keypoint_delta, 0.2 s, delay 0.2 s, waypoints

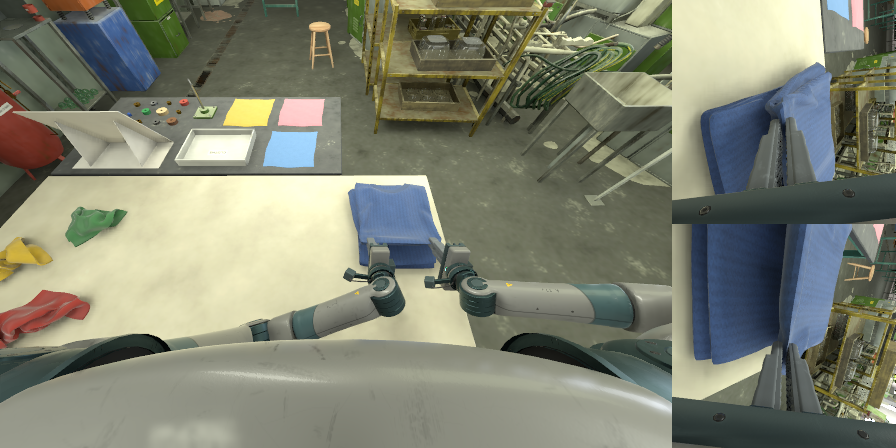R 324 672 344, 0 57 82, 1 -82 57, 6. L 115 674 345, 0 57 82, 0 -82 57, 6. Base. Head 0 58. Camera 1599, 0 85 53, 100 0 0

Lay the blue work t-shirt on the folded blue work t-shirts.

R499543473502487509502493503 L500542473500495503500489509 B500500500 E497497
